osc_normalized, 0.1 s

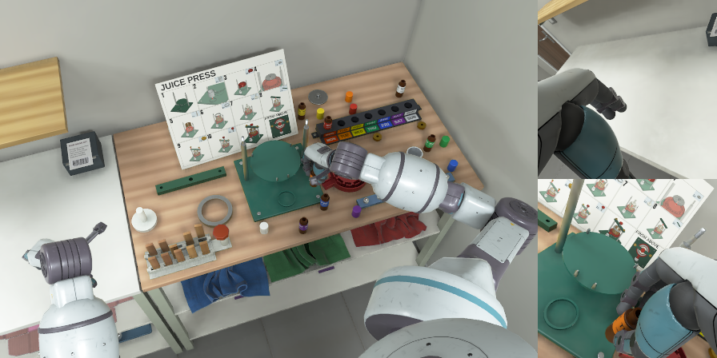R 382 -633 134, 0 1 -100, 74 -67 0, 18, tips 22 40 153, 33 79 154, 8 78 154. L 807 -33 289, 0 0 -100, -100 0 0, 119, tips 21 13 152, 30 -130 154, 6 -130 154. Base. Camera 157 163 1406, 23 -48 -84, -91 -41 -1

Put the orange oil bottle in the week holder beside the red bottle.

[-0.016, -0.142, -0.007, -0.009, -0.001, -0.016, 0.94, 0.000, 0.000, 0.000, 0.000, 0.000, 0.000, 0.000, 0.000, 0.000, 0.000, 0.000, 0.000, 0.000, 0.000, 0.000, -1.00, 0.000, 0.000, 0.000, 0.000, 0.000, 0.000, 0.000, 0.000, 0.000, 0.000, 0.000, 0.000]
